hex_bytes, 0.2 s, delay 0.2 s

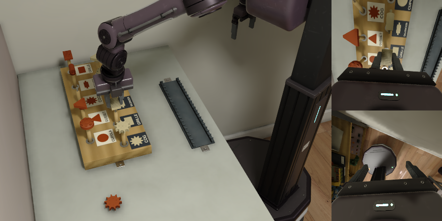R 325 920 1454, 0 100 0, 71 0 70, 110. L -160 856 942, -7 98 18, 95 0 33, 29. Base. Camera 1788, 0 69 72, 100 0 0

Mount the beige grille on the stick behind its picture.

8008008008008008000007F9802825800800800FDD800800800
